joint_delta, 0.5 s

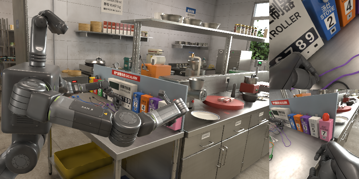R joints 79 18 -68 55 114 -64 -6, 578 18 135, -47 48 -74, 71 71 0, 10, tips 18 29 106, 18 65 108, 6 43 75, -10 40 66, -21 39 60. L joints 20 63 2 64 74 -60 -14, 472 633 14, 3 -13 -99, -98 -19 0, 0, tips 15 -41 124, 17 -50 125, 6 -44 71, -10 -40 63, -21 -39 56. Torso joints 252. Base. Camera 206 -942 526, 24 95 -21, 97 -23 6

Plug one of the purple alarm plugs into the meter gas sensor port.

R500501500502500500501501t500500500i500500500m500500500r499500500l501500500 L433498509635448515639501t503475489i504523488m500500494r500499495l500499497
